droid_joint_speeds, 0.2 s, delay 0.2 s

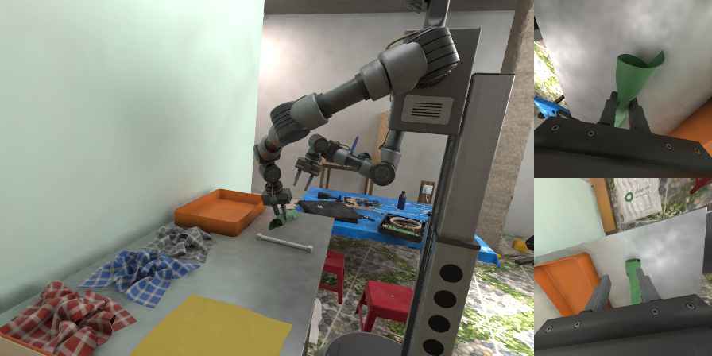R joints 3 -8 1 112 -38 -101 -57, 458 -169 148, 27 2 -96, -96 -4 -27, 45. L joints 62 5 -104 57 -55 7 55, 474 20 52, -22 -32 -92, 97 3 -24, 20. Torso joints 915. Base. Camera 143 1082 452, 35 -91 -21, -92 -38 8

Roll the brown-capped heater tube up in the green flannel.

[0.01, 0.01, -0.03, -0.01, 0.00, 0.00, 0.03, 0.62, 0.03, 0.22, 0.03, 0.62, 0.16, -0.60, 0.15, 0.84, 0.000, 0.000, 0.000, 0.00]
